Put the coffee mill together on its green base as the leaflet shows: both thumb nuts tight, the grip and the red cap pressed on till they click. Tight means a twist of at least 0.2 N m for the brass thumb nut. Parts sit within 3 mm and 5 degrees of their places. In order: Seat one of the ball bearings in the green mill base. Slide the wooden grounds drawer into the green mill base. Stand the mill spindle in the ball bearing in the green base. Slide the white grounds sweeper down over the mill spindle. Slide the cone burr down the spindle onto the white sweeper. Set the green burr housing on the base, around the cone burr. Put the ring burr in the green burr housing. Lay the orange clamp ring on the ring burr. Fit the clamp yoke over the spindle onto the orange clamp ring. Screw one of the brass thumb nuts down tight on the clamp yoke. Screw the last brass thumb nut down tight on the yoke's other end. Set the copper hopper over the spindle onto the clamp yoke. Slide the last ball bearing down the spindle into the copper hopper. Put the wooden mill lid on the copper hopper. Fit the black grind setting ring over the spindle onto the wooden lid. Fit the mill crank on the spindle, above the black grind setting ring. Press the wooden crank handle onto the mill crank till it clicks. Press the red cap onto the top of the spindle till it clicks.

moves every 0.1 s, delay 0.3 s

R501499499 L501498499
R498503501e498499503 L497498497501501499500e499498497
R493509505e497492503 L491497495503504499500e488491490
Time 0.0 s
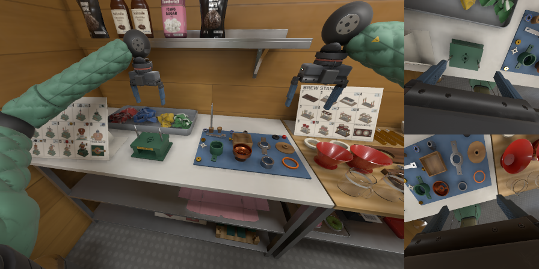C535 R589547360500600500598500480110e677546288 L442557393500600500598500480110e344556335

R486518512e495486506 L480495492505507497500e479486476
R479528519e492480510 L472493489507511495500e471487463
R474534524e488474513 L466493486508513494500e466494458
R474536527e485484520 L464493486509514494500
R475535528e482500527 L465493486508514493500
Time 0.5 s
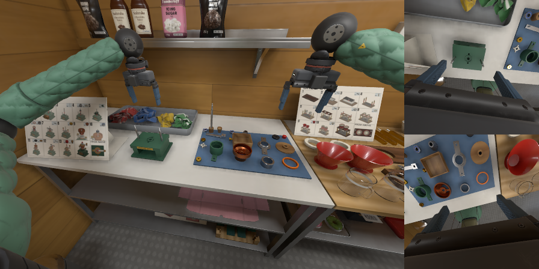C535 R584555365500600500598500480110e676540290 L435556390504600506595498470110e335551324

R475536529501500501460e479512532 L466493486508514493500
R475534530501500501460e478516533 L467493485507514492500
R476533531501500500460e475514534 L466491485507514492500
R476532531501500500460 L466492484507514492500
R476531533501500500472 L466492484506515491500
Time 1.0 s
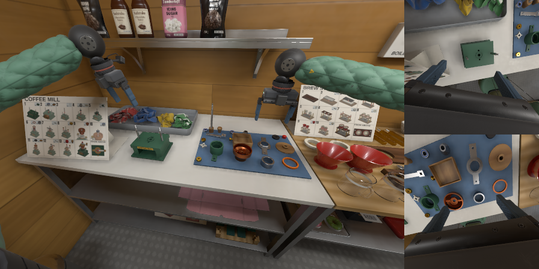C535 R570574381500600500598500480086e667538302 L416553383520596518584493446110e319551296

R477530535 L466491484506515491500
R477531536 L466492484506515491500
R479530536 L467492483505515491500
R480528537 L467492483504515490500
R480528539 L466491482504515490500
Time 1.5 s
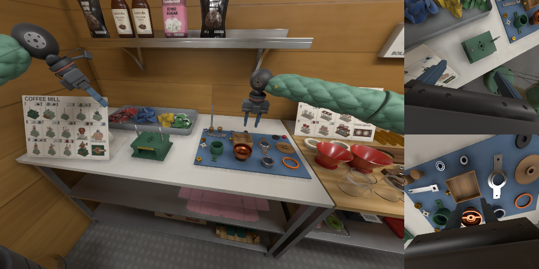C535 R557591399500600500598499480040e654545318 L398550375540589521564489424110e311550267

R481527539 L466492482504515490500
R486521531 L467492483503515490500
R491515521 L467491483502515490500
R496507512 L473492484502513492500e499506491
R498502506 L481494488501509495500e499505496
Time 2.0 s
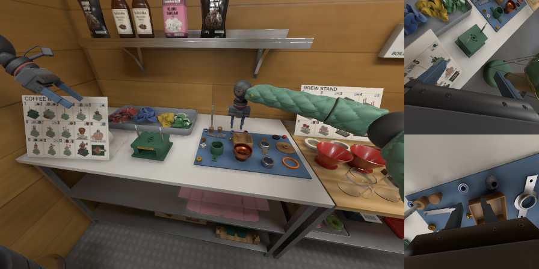C535 R547605418500600499598499480040e638552331 L380546366561578513538485409110e309550247

L489496493500505497500
L496498497500502499500
R501500499
hold
hold
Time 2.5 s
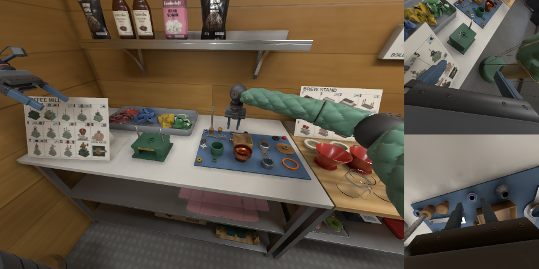C535 R546609422500600500598500480040e636554333 L371546361569572505523484404110e309552243

hold
L501497498
R501497498 L502496497
R502497497
hold
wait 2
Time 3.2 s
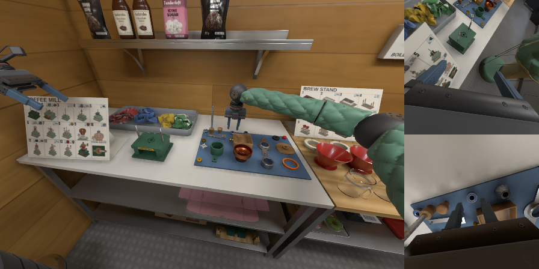C535 R546609422500600500598500480040e636554332 L371545361569572505523484404110e309552243

R501503500
R502508500
R503514499
R503516499
R502512499
R501506499500500501500
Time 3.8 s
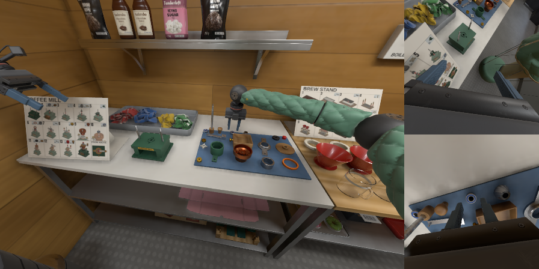C535 R546611422500600500598500480040e636556332 L371545361569572505523484404110e309552243

R500502499
hold
hold
R501499499500500500475
hold
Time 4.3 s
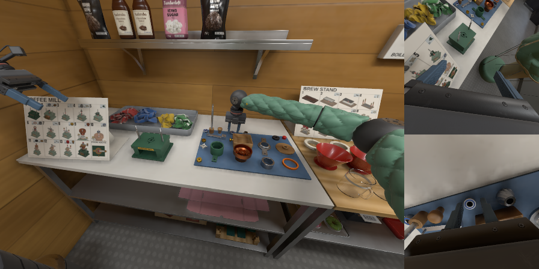C535 R547617422500600500598500480040e636558332 L371545361569572505523484404110e309552243

hold
hold
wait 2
R500492499
R500484498
R497474494
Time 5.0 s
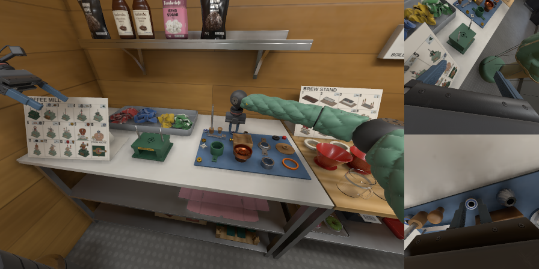C535 R547617422500600500598500480027e636558332 L371545361569572505523484404110e309552243

R492468489
R481469479500499500500
R472474470
R465478465
R461480464e485489509
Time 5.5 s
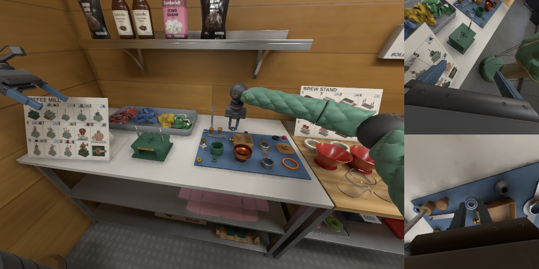C535 R542605417499600500598501480027e637552332 L371545361569572505523484404110e309552243

R460483464
R459484465499499500500
R456485465
R456488466
R454489467
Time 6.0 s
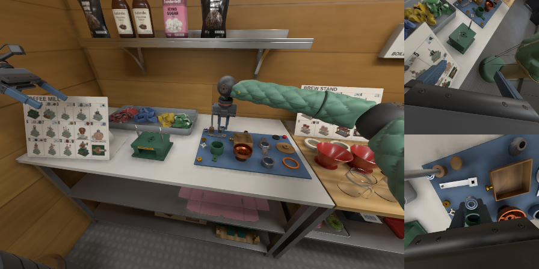C535 R520593397500600500598500481027e631545335 L371544361569572505523484404110e309552244

R455490470
R453492471500499501500
R451493472
R451494474
R450495476e455495516
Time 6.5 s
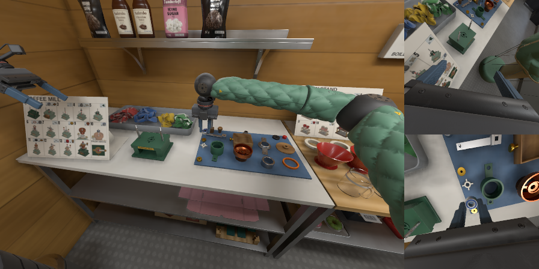C535 R498589382500600500598500482027e617542342 L371544361569572505523484404110e309552244

R448497479500499500500
R447499482
R448501487
R446502492
R446504501
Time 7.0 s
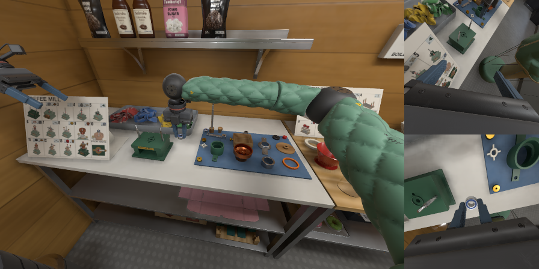C535 R471588370500600499599500483027e595540349 L371544361569572505523484404110e309552244

R449506510
R456508522501499501500
R465509531
R479507529
R490504521
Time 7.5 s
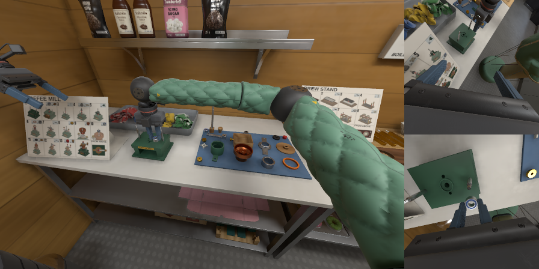C535 R443591373500600499599500483027e568541353 L372544361569572505523484404110e310552244

R497503512
R499504504
hold
hold
hold
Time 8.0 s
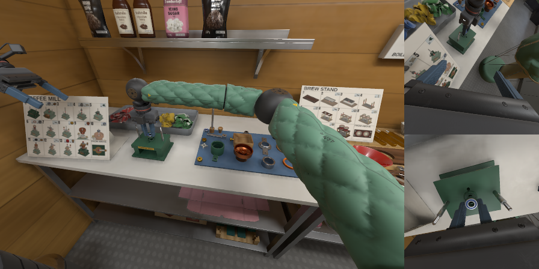C535 R436595383500600500599500484027e560543353 L372544361569572505523484404110e310552244

hold
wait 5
R501500500
R501502500
R500504500
R500506499
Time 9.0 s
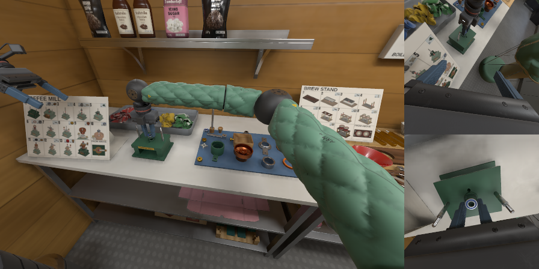C535 R437596383500600500599500484027e560544353 L372544361569572505523484404110e310552244

R500506499
R501504499
R501501499
hold
hold
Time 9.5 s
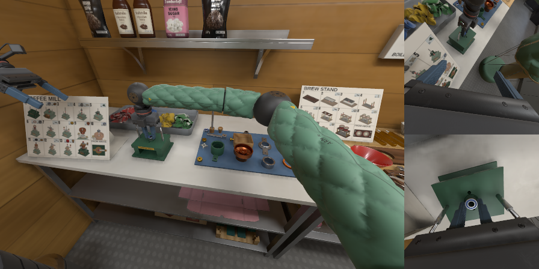C535 R436599383500600500599500484027e560545353 L372544361569572505523484404110e310552244

R501499499500500500515
R501499499500500500513
hold
hold
R501497498
R501491498
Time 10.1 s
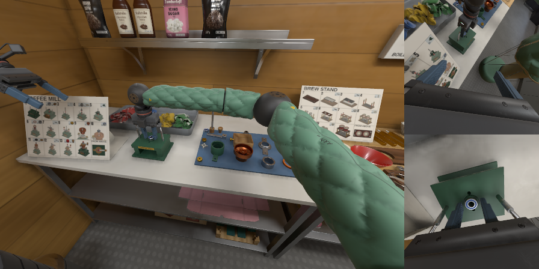C535 R436599384500600500599500484042e560545353 L372544361569572505523484404110e310552244

R501483499
R503470500500501500500
R507459500501502500500
R514453501501505500500
R521457502502508500500
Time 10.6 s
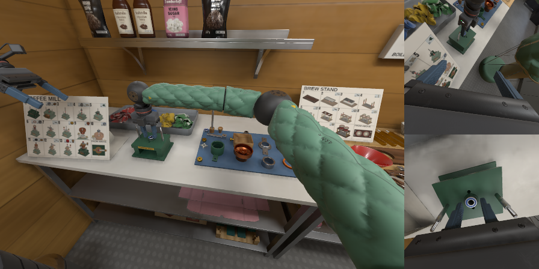C535 R437595383500600500599500484040e560542353 L372544361569572505523484404110e310552244

R531471504503512499500
R540487505503516498500
R545501506503518498500
R548507507504518498500
R549511507504519498500
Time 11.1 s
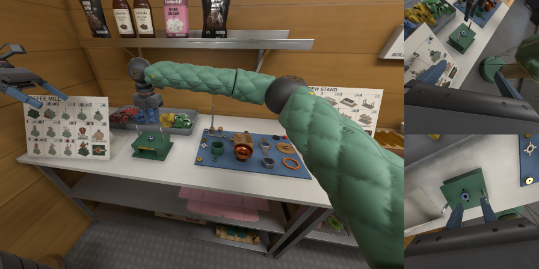C535 R447576385501600503595500469040e572531352 L372544361569572505523484404110e310552244

R547511506503519498540
R549512506503519497540
R549512506503519497540
R549512505503519497540
R549512506503519496532
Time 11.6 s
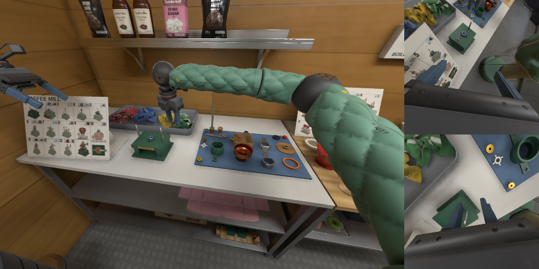C535 R472581390506599509579500439040e592531348 L371544361569572505523484404110e310552244

R548512506503519496500
R548512505502518496500
R549512505502519496500
R549512505502519496500e520501492
R549512505501519496500
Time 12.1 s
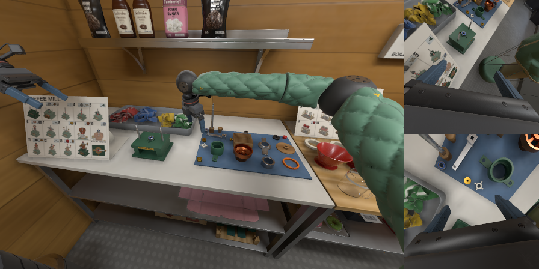C535 R500590394517598510550500413104e610532344 L371544361569572505523484404110e309552244

R548511504501519495500
R549512504501519495500
R548512504501518496500
R548512504500518496500
R545512504500518496500
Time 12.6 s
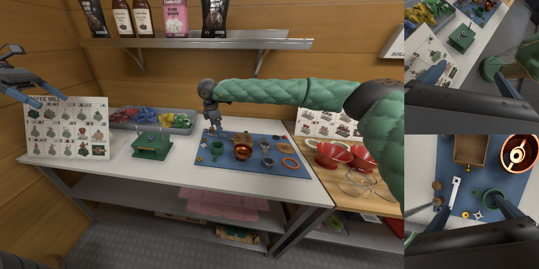C535 R526597398527596505517500401104e623533338 L371544361569572505523484404110e309552244

R535510503500514496500
R522506501500508497500
R511503500500504499500
R505501499500502500500
hold
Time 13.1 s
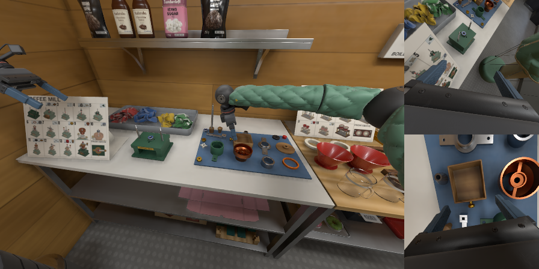C535 R545603400533594497491500400104e632536333 L371544361569572505523484404110e309552243

hold
hold
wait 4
R501505499
R502513499
R504522499
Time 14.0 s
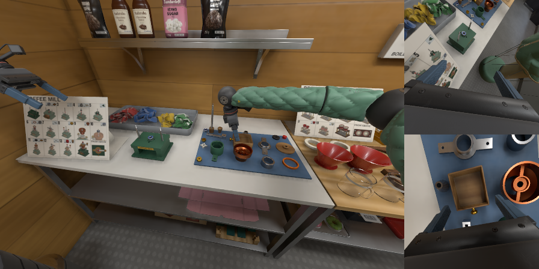C535 R547604400534594496488500401104e633536333 L371544361569572505523484404110e309552243

R506524499
R505519499
R503511498
R501503499
R501500499
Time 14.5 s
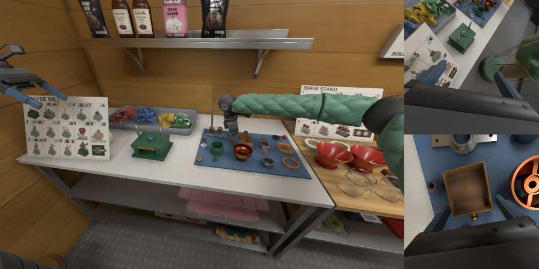C535 R548614400534594496488500401104e634542333 L371544361569572505523484404110e309552243

R501499499500500500473
hold
hold
hold
hold
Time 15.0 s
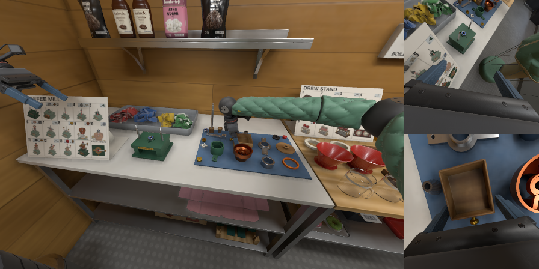C535 R549615400534594496488500401093e634542333 L371544361569572505523484404110e309552243

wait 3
R501492499
R500484499500499500500
R496471497500498500500e492484503
R491462494500497500500
R480460490500493500500
R470465486500489500500e477466507
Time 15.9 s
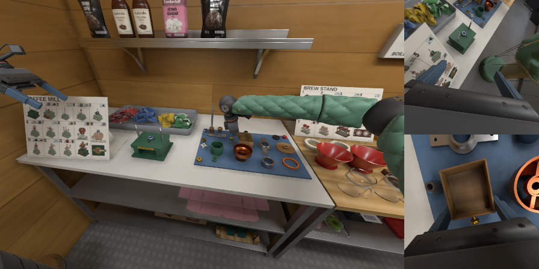C535 R548609400534594496489500401088e634539332 L371544361569572505523484404110e309552243

R461473482500485500500e471464509
R455478479500483500500
R453485477500482500500
R453486478500482500500
R451485477500482500500
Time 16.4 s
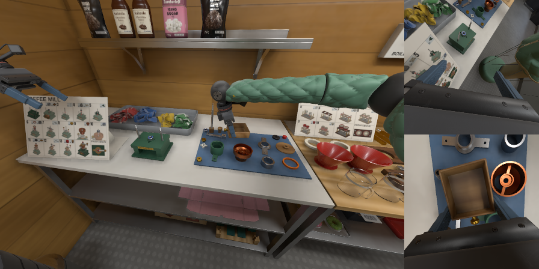C535 R531593392534594504512500401088e625523335 L371544361569572505523484404110e309552244

R450484477500482500500
R450485477500482500500
R451485477500482501500
R451486477500482501500e463493511
R452485477500482500500e461491510
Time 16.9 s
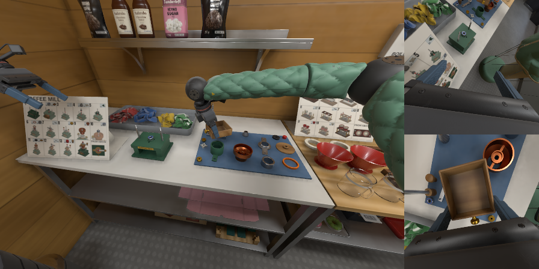C535 R508587382532594514540500409088e609518340 L371544361569572505523484404110e309552244

R451485477500482500500e459492509
R451485477500482500500 Le500498502
R450485477500482500500
R450485477500482501500
R451487477500482501500
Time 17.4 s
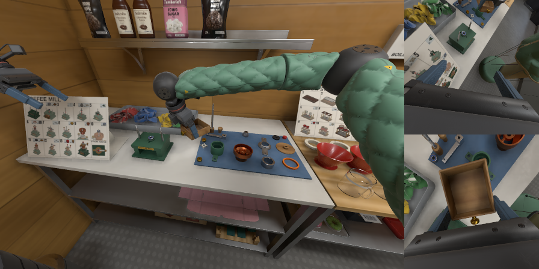C535 R479579368525594524571500429088e591513344 L371544361569572505523484404110e309552244

R452490477500482500500
R455502478500483500500
R459516480500485500500
R463529482500486501500
R467537484500488501500
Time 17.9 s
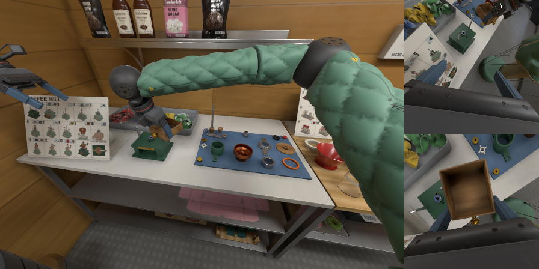C535 R455574358517594530588499453088e570511346 L372544361569572505523484404110e310552244

R471543485500489500500
R473544486500490500500e470537508
R479545489500492501500e476542508
R485545491500494501500
R491535494501496501500
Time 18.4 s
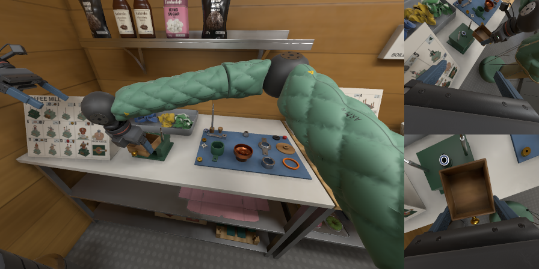C535 R437593349509594533597499475088e554523350 L372544361569572505523484404110e310552244

R495523496
R498511498500499500500
R500504500
R501500501
R501499501
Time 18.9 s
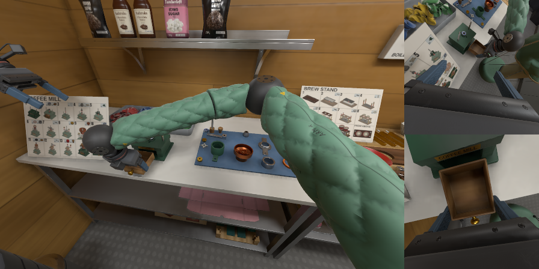C535 R430612346506594534599500483088e548534351 L372544361569572505523484404110e310552244

R501498501
hold
hold
hold
R501498501
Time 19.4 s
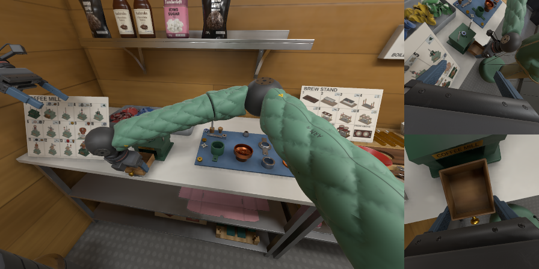C535 R430613347506594533599500484088e549534351 L372544361569572505523484404110e310552244

R502499504
R503499509
R503498513
R504498518
R505498521
R506498523
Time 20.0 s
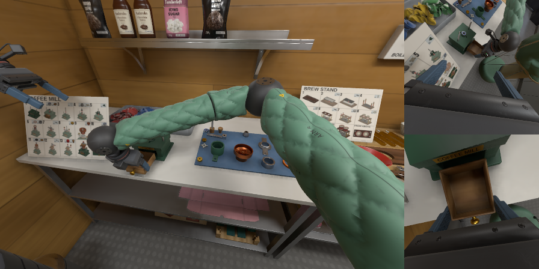C535 R431613350506594533599500484088e550534352 L372544361569572505523484404110e310552244

R505498524
R504499522
R504500519
R503499513
R502499507501500500500
